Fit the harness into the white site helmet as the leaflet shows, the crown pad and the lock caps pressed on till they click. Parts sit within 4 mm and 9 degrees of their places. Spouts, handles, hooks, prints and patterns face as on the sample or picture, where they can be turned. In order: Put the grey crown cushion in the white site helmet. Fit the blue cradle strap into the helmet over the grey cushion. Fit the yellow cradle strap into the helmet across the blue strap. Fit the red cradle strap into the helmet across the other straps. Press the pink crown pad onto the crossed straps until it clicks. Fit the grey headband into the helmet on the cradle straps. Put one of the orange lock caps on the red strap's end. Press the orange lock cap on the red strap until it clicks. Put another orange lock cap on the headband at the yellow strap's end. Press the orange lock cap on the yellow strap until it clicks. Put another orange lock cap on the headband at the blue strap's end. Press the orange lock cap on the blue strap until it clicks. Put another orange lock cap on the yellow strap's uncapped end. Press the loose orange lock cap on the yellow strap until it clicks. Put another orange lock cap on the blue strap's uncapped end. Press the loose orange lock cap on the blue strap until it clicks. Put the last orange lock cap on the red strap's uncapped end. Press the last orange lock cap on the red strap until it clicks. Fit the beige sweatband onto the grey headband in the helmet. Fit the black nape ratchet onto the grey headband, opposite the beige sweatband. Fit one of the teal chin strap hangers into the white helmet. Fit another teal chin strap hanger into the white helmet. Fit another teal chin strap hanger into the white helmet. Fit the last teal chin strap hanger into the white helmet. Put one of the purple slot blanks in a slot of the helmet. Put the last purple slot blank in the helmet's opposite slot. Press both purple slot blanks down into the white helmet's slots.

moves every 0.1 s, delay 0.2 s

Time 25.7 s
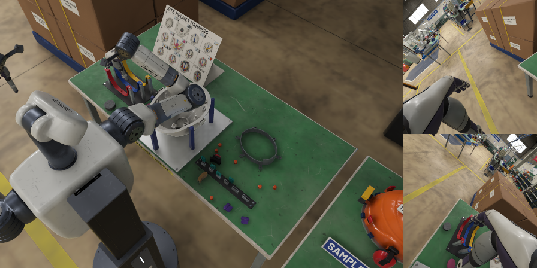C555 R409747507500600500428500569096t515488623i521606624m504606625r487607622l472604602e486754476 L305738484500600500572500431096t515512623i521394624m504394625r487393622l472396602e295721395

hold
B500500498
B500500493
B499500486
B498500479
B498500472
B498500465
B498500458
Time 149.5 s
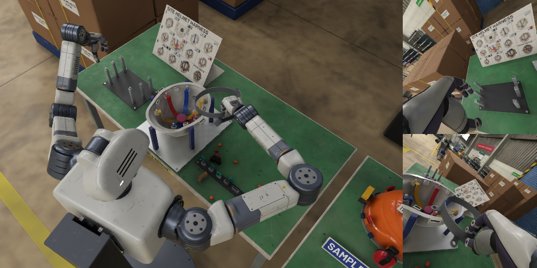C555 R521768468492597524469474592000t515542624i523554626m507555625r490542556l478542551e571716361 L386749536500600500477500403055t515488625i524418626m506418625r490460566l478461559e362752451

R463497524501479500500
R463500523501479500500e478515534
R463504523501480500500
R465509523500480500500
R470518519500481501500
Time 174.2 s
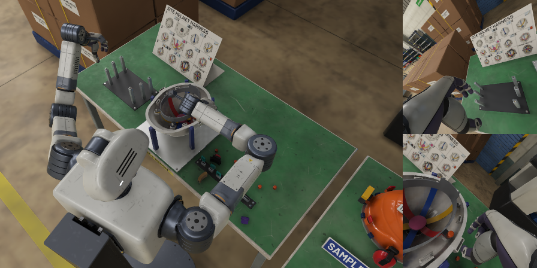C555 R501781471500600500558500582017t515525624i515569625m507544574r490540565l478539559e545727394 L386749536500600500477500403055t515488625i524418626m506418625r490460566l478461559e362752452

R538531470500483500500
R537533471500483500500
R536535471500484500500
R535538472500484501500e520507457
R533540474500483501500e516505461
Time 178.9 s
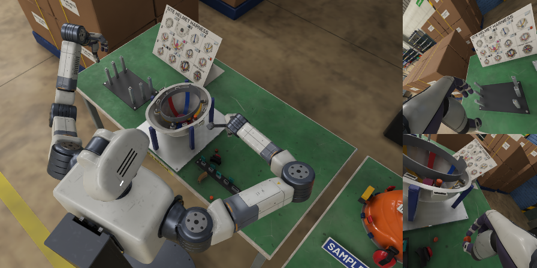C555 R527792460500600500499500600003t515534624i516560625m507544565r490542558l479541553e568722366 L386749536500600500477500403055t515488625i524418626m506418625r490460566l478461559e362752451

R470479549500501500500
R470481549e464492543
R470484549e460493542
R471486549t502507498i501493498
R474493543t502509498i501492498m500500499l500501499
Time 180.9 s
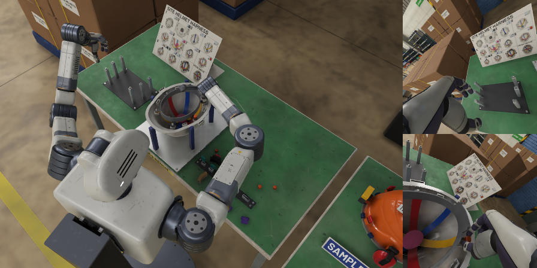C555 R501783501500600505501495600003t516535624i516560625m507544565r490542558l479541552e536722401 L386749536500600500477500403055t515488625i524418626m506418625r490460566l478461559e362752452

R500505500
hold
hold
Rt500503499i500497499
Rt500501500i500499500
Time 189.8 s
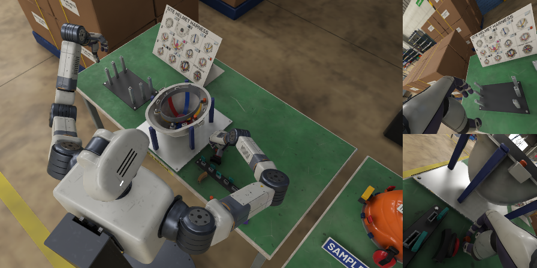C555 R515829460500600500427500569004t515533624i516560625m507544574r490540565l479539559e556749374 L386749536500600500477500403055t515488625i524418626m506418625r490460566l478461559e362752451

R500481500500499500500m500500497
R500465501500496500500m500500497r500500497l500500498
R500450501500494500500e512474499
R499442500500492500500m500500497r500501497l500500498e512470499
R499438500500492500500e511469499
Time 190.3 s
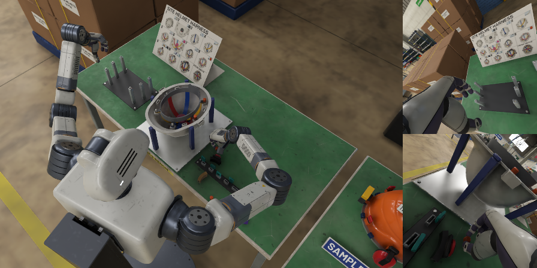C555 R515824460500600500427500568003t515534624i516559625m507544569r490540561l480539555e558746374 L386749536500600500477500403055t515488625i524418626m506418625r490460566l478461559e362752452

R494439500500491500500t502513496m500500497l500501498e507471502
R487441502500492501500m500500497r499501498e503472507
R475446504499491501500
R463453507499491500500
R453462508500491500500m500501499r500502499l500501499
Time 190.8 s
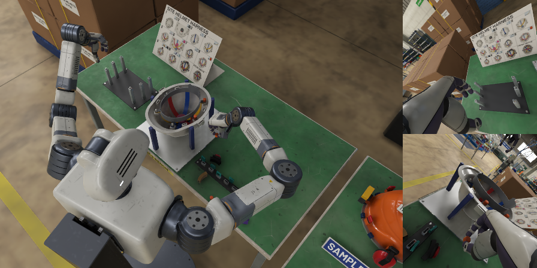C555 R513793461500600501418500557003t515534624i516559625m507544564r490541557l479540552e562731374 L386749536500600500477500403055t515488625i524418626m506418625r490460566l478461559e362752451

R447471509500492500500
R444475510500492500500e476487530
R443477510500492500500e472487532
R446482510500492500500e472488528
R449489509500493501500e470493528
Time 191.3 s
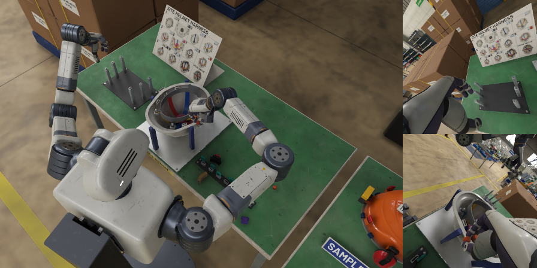C555 R491775464500600500410500544003t515534624i516559625m507545563r490543556l478541551e554724386 L386749536500600500477500403055t515488625i524418626m506418625r490460566l478461559e362752452

R456501507500493501500
R468515505500494500500
R481524503500495500500
R491528502500496500500
R497522501
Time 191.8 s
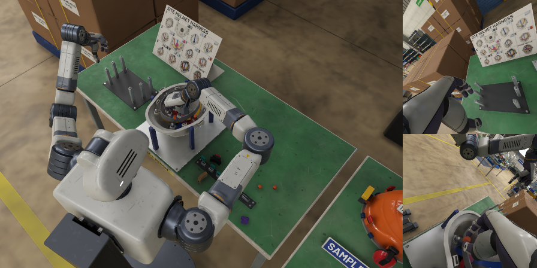C555 R468772467500600500406500533003t515534624i516559625m507545563r490543556l478541551e541722397 L386749536500600500477500403055t515488625i524418626m506418625r490460566l478461559e362752452

R499512500
hold
hold
hold
hold
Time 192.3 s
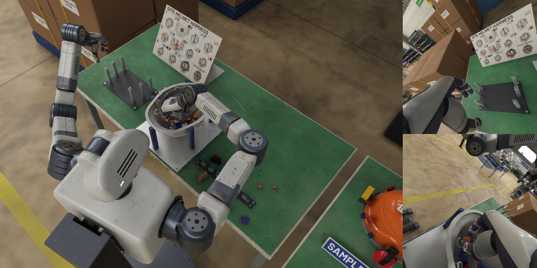C555 R465781468500600500404500529003t515534624i516559625m507545563r490543556l478541551e538727399 L386749536500600500477500403055t515488625i524418626m506418625r490460566l478461559e362752452

R501502500501500501500
R501505500502500502500
R501507499502500502500
R501506500
R501506500
R500506500
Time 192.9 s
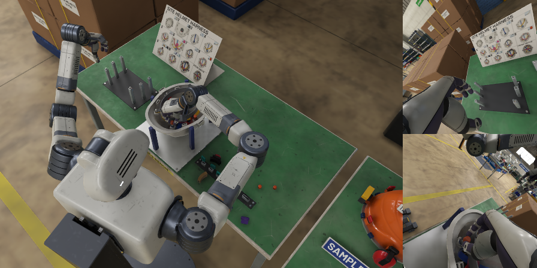C555 R465782468498600502404498529003t515534624i516559625m507545563r490543556l478541551e539729398 L386749536500600500477500403055t515488625i524418626m506418625r490460566l478461559e362752452

hold
R500502500
hold
hold
Rt502509497i501491497
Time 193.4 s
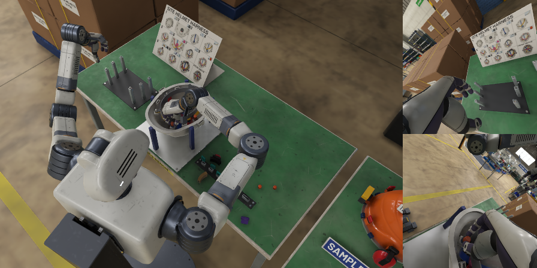C555 R466784468498600502404497529003t515534624i516559625m507545563r490543556l478541551e539730398 L386749536500600500477500403055t515488625i524418626m506418625r490460566l478461559e362752452

Rt500503499i500497499
Rt500499500i500501500
Rt500497500i500503500
Rt500496500i500504500
hold
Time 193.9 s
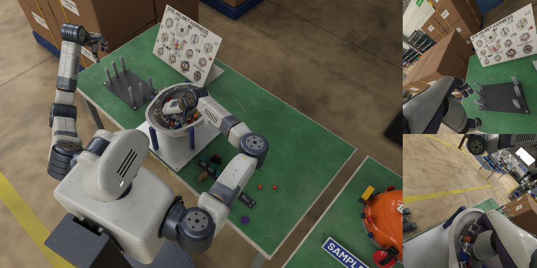C555 R466784468498600502404497529005t515533624i516560625m507545563r490543556l478541551e539730398 L386749536500600500477500403055t515488625i524418626m506418625r490460566l478461559e362752452

Rm500500502r500499502l500499501
Ri500501500m500497504r500496504l501498505
R500499500m499500505r500499505l500499504
R500495500m500498506r500499503l500499503
R500492500m500500507r500501504l500499504
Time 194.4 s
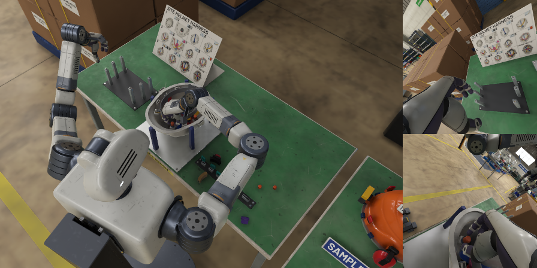C555 R466785468498600502404498529010t515529624i516564625m507543565r490541559l478540554e539730398 L386749536500600500477500403055t515488625i524418626m506418625r490460566l478461559e362752452

R500491501499500499500l501499504
R500493502498500498500m499501504r500501503
R499495502r500500502
Rl500500501
Rr500499501
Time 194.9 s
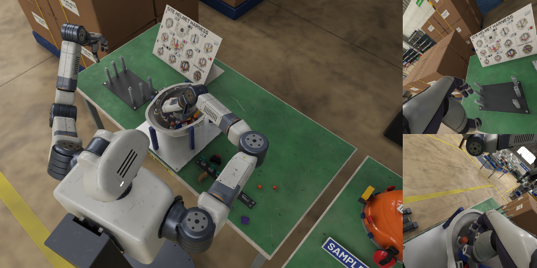C555 R466781468500600500404499530010t515529624i516564625m506543573r490542564l479539559e538728398 L386749536500600500477500403055t515488625i524418626m506418625r490460566l478461559e362752452

Rr500499501
Rr500499501
R500500500t500504500i500495500
hold
Ri500495500
R501500500499500500500t499503500i500495500
Rt499503500i500495500
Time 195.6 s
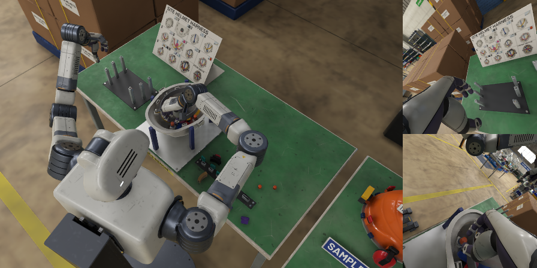C555 R466781468500600500404500529006t515532624i516561626m506544574r490540566l478539559e538728399 L386749536500600500477500403055t515488625i524418626m506418625r490460566l478461559e362752452

Rt500503500i501494500
R500501500t500504501i501494500
R500504500t500504500
R500507500t500504500e500501499
R501509500t500506500e500502499
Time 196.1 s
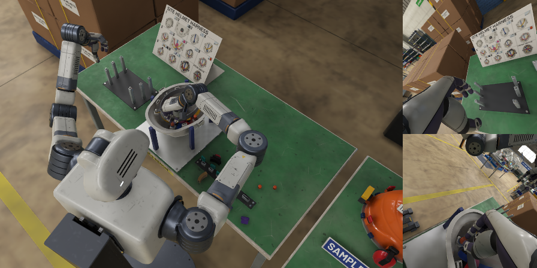C555 R466781468500600499404500529000t515536624i517554626m506544574r490540566l478539559e538728399 L386749536500600500477500403055t515488625i524418626m506418625r490460566l478461559e362752452

R502512499t501505498i501495498e501503498
R503516499t501507497i501492497m500500498r500500498l501501498
R503518499m501500497r500500497
R504520499l501500497
R504520499m500500497r500500497l500500498
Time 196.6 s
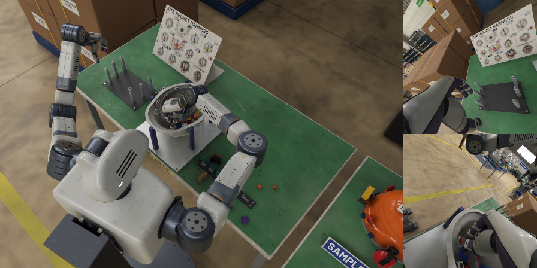C555 R465782468499600500405499530000t514539624i517552626m506544574r490540565l479539559e538728399 L386749536500600500477500403055t515488625i524418626m506418625r490460566l478461559e362752451

hold
R504516499
R503509500
R503504500
R502500500m500500499r500501499l500501499
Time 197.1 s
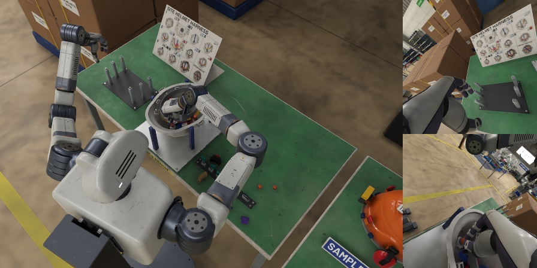C555 R465783468499600501405499530000t514538624i517551625m506544570r490540561l479540556e538729399 L386749536500600500477500403055t515488625i524418626m506418625r490460566l478461559e362752451

R502499500
R501499500t501508498i501491497m500500498
Rt501509497i502490496r499501499l500500499
Rt501506498i501492497
Rt501507498i501491497
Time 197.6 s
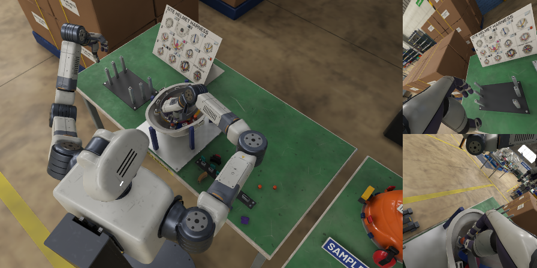C555 R466782468500600499404500530000t515540624i517551625m506544568r490541561l478540555e538728399 L386749536500600500477500403055t515488625i524418626m506418625r490460566l478461559e362752452

Rt501506499i501493498
Rt501506498 Lt500503500i498496500m500506498
Rt502509497i502491497 Lt500510501i496488501m499521488
Rt502511496i502490496m500500499r500500499 Lt500518500i494482500m499533469
Rt502512496i502489496l501500499 Lt500520498i494484498m500530456
Rm500501498r500501498 Li495488497m501516464
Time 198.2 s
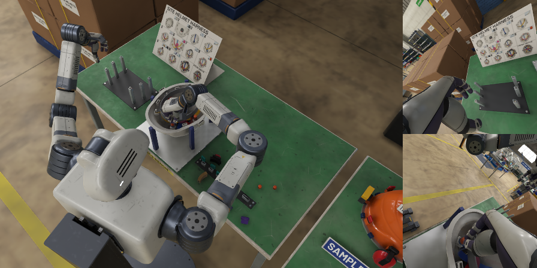C555 R466782468500600499404500529000t514540624i517550625m506544567r490542560l478540554e538728399 L386749536500600500477500403056t515490625i523416626m506422624r490460566l478461559e362752452

Rt501507498i500493497m500501499r500500499 Li498494498
Rt501508497i501493497 Li499497499m501501493
Rt501506498i501496498m500500501r500500501l500500501
Rm500499503r500500502l500500502 Lm500500499
Rt501510497i500495498
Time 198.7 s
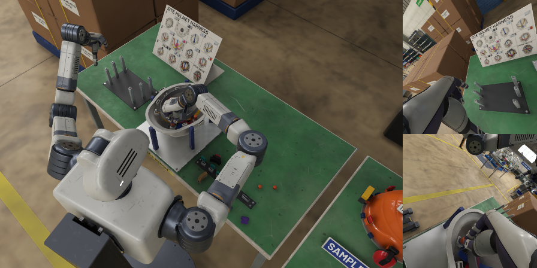C555 R466782468500600499404500530000t514539624i517549625m506545566r490542558l479540553e538728399 L386749536500600500477500403071t515512623i516395624m506456575r490460566l478461559e362752452

Rt501511497i500494498m500500501
Rt502512497i501493498m500500499r500500499l501500499
Rt502511497i501494498
Rt502516495i502486494
Rt501509497i501491496m500500499
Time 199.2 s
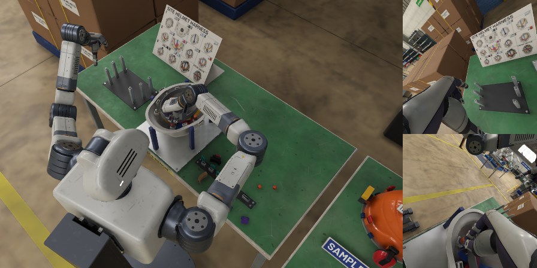C555 R466782468500600499404500529000t514539624i517549625m506544568r490542560l478540555e538728399 L386749536500600500477500403071t515512623i516395624m506457574r490460566l478461559e362752452

Ri499491497
Rt501508497i496493497m500500501r500500501
Rt502508498i500491497m500500501
Rt503509497i501492497
Rt503510497i502490497m500500499r500500499
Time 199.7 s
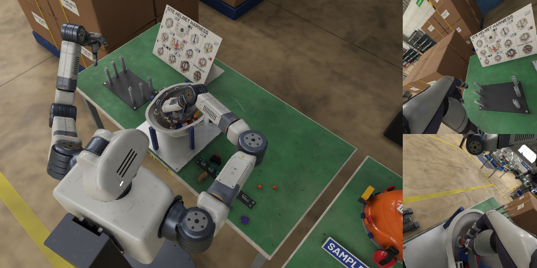C555 R466782468500600499404500529000t513541624i518550625m506544567r490541559l479540554e538728399 L386749536500600500477500403071t515512623i516395624m506457574r490460566l478461559e362752452

Rt502503500i500499500m500500501r500500501l500500501
Rt502504499m500500503r500499502l500499503
Rt502509497i500493497m500500502l500500502
Rr499500500
R500501500t502505499i500497499r500500499l500500499
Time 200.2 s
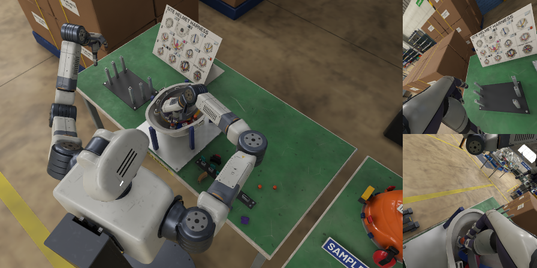C555 R466782468500600499404500530000t513540625i517551625m506544568r490541561l479540555e538728399 L386749536500600500477500403071t515512623i516395624m506457574r490460566l478461559e362752452

Rt503502500i500501501m500500501r500500501l501500501
Ri500502501m500500502r500500502 L503501497t500486502i499515502
R500500500t502498500i499506501m500500503r500500502l500500502 L510504488500502500500t500483502i499518502
R500500500t502492500i498513501m500500503r500500502l500500502 L520508477500505500500i500515501
Rt502489500i498516501m500500503r500500502 L529511466500507500500t500491500i500510500
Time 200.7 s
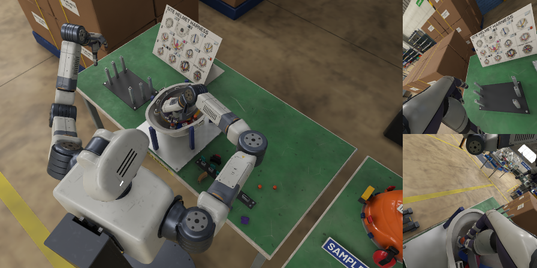C555 R466782468500600499404500530000t513540625i517551625m506544570r490541562l479540557e538728399 L386749536500600500477500403067t515509624i515398625m506457574r490460566l478461559e362752451

R501497500i499512499r500500502 L535513459500508500500t500491500i500510500
R502488499i500505499l500499501 L538513456499509500500t500491500i500511500
R509479496500501500500i500501499 L538513456499509500500t500491500i500511500
R521475492500503500500r500500501e519483489 L539514456499509499500t500492500i500510500
R535476487500504500500e529483480 L539514455499509499500t500492500i500506500
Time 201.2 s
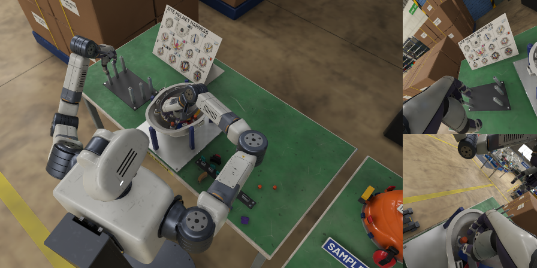C555 R466780468500600499404500529011t515529625i515565625m506544574r490541565l479540559e538727399 L400754520499600501466501406035t515489625i515421626m506457574r490460566l478461559e362762445

R546478483500504500500e534487473 L539514455499509500500i500502500e499514488
R552482480500504500500e535492468 L539513455500509500500t501494498i501510498m500500499r500500499e496509489
R554485480499504500500e534494465 L538514455500509500500t501497499i500502499m500499500r499500500e495507491
R553488480499504500500e531495465 L538514456499509499500t501493499i501506499m500500499e497505494
R554489480499505500500e529496464 L538515456499509500500t500500501i499496501m500500501e502506495
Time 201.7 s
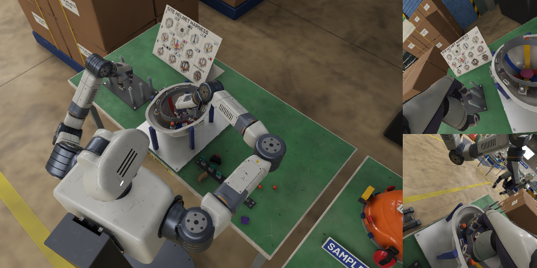C555 R483769462500600500406500535011t515529625i516565625m506544574r490541566l478539559e552721389 L419761499500600501453500412019t515478625i515431625m506457574r490460566l478461559e363770439

R555490480500505500500e526495464 L538514456499509500500t500497500i500503500m500501500
R555490479500504500500 L539514455499508500500t499501500i499497500m500500501r501500500
R555491479500504500500 L539514455500508500500
R554491479500504500500 L538513456500509500500
R554491480499505500500e515495467 L538514455500509500500
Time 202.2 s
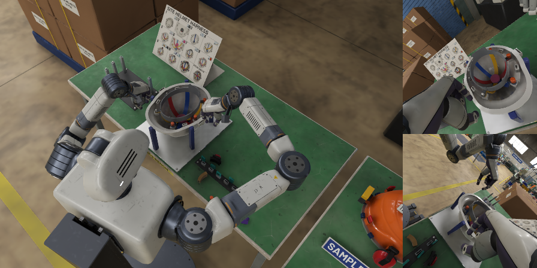C555 R507764454500600500409500541011t515529625i516565625m506544574r490541566l478539559e566719371 L436767480500600500441500419014t515474624i516434625m506457574r489460566l478461559e366775437

R554491480499504500500 L538514456499509500500
R554490480500504500500 L538514456499509500500
R555492479500504500500 L538514456499509500500
R554491480500505500500 L538513456500508499500
R554491480500505499500e506495477 L538514456500508499500
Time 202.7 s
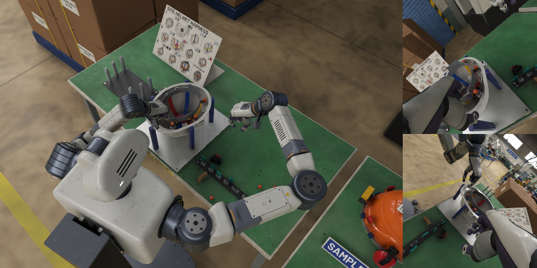C555 R536759443499600500412500548011t515529625i516565625m506544574r490541566l478539559e573718355 L457775457500600500429500429016t515475624i515431625m506456575r490460566l478461559e378781434

R554490480500504499500e505493480 L538514455500509500500
R554490480500504499500e504493483 L538514455500509500500
R554491480499504500500e502496486 L538514456500509500500
R555490480500505500500e502496489 L538515456499509500500e530505489
R554490480500505500500e501496493 L538516456499509500500e526496502
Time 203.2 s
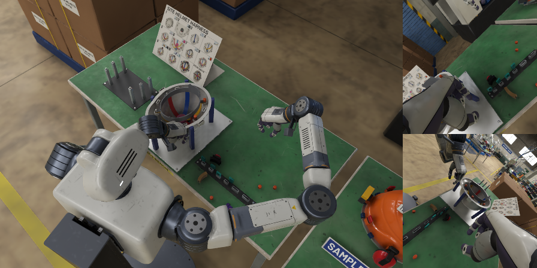C555 R562755434500600500416500555011t515528625i516565625m506544574r490541566l478539559e576716344 L476781435500600500420500440016t515475624i515431625m506456575r490460566l478461559e394786429

R552491480500504499500e500496497 L536519458500509499500e522488514
R547492482499503499500e500495501 L535525459500509499500e521487515
R537494487499503499500 L533532462499509500500e519496502
R523496492 L529538466499508500500e514504489
R511498496500501500500 L525544470499508500500
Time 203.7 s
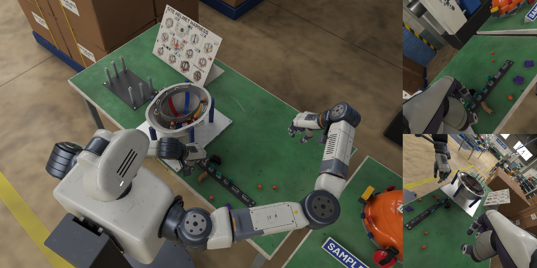C555 R588750425500600500421500561011t515528625i516565625m506544574r490541566l478539559e577714341 L495790415500600501412500453016t515475624i515431625m506456575r490460566l478461559e407784431

L520549476500508499500
L514553484500509499500
L508551490500508499500
L503541496499506500500
L501528499499504500500
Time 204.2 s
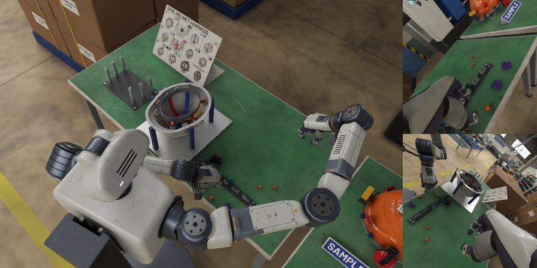C555 R595749423499600500422500562011t515528625i516565625m506544574r490541566l478539559e577713342 L507811401500600500406500466016t515475624i515431625m506456575r490460566l478461559e410787425

L500513501
hold
hold
L500500500
hold
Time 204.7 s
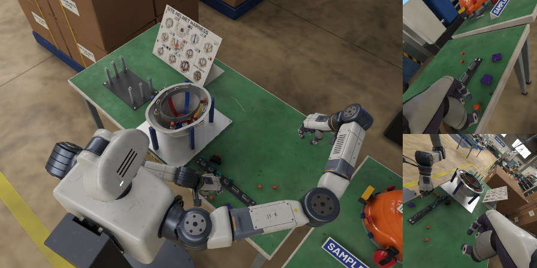C555 R595749423500600500422500562011t515528625i516565625m506544574r490541566l478539559e577713342 L508824400499600500404499472016t515475624i515431625m506456575r490460566l478461559e407789423

L500502500t500496500i500503500
L500507499501500499500
L500511499t500496500i500503500
L499513499t500496500i500503500
L500510500i500503500
L500506500t500497500i500503500
